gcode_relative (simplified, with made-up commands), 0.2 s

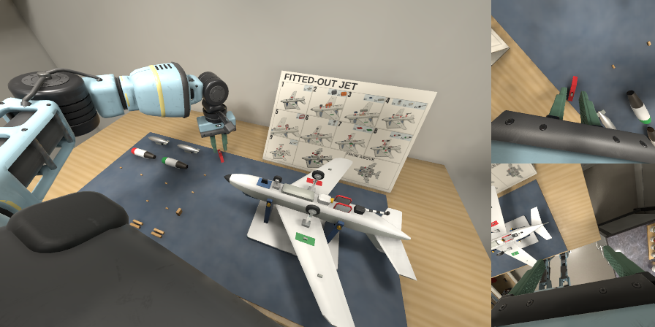R 421 -304 364, 0 0 -100, 0 -100 0, 110. L 577 351 61, 0 0 -100, -75 66 0, 24. Base. Head 29 46. Camera 192 39 492, 61 33 -72, 48 -88 0

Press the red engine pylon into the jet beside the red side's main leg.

T2 G91 G1 X0.0 Y0.4 Z-1.5
